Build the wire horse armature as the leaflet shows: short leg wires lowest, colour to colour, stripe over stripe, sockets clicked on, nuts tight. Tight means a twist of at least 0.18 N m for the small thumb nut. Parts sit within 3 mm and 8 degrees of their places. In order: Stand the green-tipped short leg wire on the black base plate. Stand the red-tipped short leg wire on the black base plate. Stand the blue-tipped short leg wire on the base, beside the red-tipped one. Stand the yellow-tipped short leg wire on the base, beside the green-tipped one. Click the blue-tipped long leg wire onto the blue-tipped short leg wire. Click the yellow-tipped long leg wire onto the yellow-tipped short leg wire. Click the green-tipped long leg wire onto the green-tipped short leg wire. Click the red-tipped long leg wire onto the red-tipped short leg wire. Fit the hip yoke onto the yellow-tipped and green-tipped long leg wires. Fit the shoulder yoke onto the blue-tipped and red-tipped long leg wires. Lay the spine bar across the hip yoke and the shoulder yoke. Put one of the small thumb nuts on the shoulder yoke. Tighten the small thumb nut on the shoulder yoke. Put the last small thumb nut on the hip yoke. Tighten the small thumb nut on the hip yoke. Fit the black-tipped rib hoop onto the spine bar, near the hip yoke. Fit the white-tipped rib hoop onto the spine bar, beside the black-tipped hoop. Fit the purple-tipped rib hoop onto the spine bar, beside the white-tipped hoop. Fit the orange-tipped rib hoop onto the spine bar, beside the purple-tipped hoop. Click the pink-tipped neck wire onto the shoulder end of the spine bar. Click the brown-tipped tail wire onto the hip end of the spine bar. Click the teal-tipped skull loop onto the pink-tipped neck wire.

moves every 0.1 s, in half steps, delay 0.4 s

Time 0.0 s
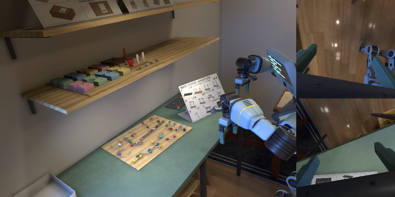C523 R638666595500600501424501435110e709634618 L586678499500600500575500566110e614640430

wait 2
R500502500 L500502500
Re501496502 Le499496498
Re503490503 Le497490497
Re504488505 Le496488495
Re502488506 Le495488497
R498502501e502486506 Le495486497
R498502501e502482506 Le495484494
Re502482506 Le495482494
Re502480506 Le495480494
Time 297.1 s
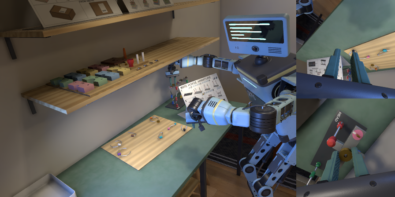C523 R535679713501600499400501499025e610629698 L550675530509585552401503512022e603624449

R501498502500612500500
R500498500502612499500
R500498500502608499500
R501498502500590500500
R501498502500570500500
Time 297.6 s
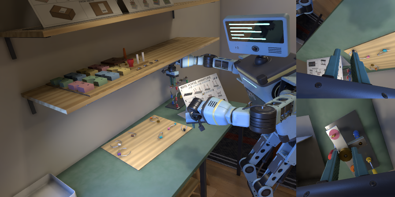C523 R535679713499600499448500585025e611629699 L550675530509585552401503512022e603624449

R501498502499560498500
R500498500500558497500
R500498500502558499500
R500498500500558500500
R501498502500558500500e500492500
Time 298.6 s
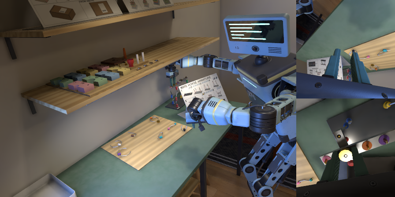C523 R535679714499600500573500568025e611629698 L550675530509585552401503512022e603624449

R500498500500558500500
R500498500500558500500
R500498500500558500500
R501498502500556500500
R500500500500480500500
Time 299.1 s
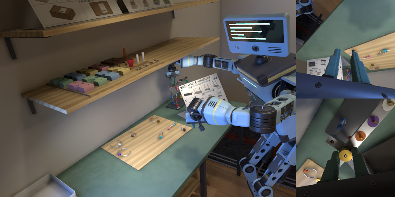C523 R535679714500600501599500516025e611629698 L550675530509585552401503512022e603624450

hold
hold
hold
hold
R500500500500506500500
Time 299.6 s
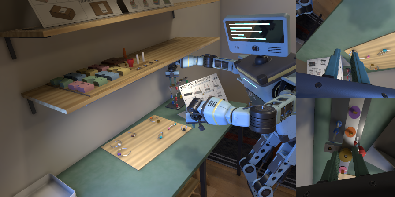C523 R535679714500600501599500484025e611630698 L550675530509585552401503512022e603624450

R500500500500514500500
R500500500500518500500
R502500499500518500500
R502500499500512500500
hold
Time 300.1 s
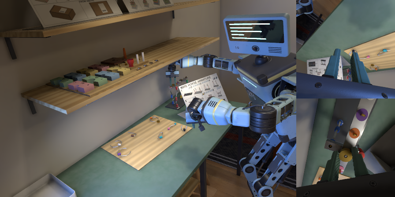C523 R535679714500600501600500490024e611630698 L550675530509585552401503512022e603624450

hold
R499500498500502500512
hold
R500500500
hold
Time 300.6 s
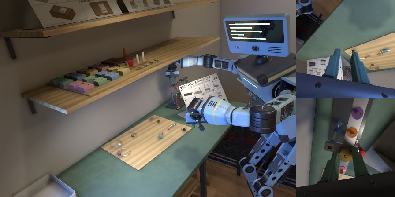C523 R535679714500600501598500481024e611630698 L550675530509585552401503512022e603624450

R500496500
R500480500
R499466496500498500500
R490478482500494500500
R479500462500488500500
R467514441499480498500
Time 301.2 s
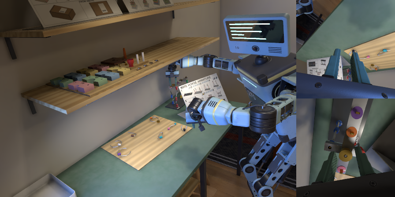C523 R535679714500600501598500480036e611630698 L550675530509585552401503512022e603624450

R459516428500476500500
R454516422498474501500
R456518422498474501500
R464516434500478500500
R468512446500482500500
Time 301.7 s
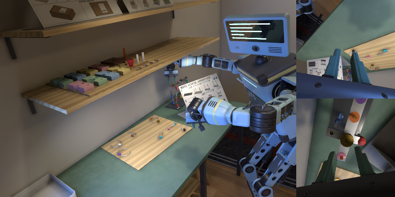C523 R531676706500600501599500489036e607629696 L550675530509585552401503512022e603624450

R477508459500486500500
R486506473500490500500
R493504488
hold
R500500500
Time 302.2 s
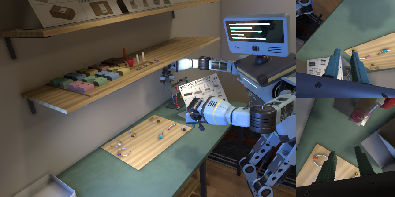C523 R520680687500600501599500510036e598630687 L550675530509585552401503512022e603624450

hold
hold
B503503500
B508509500
B514516501
B520523501
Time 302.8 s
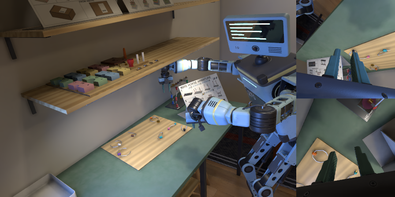C523 R518681684500600501599500515036e596631685 L550675530509585552401503512022e603624450

B524528501
B527531501
B529533501
B530534501
B530535501
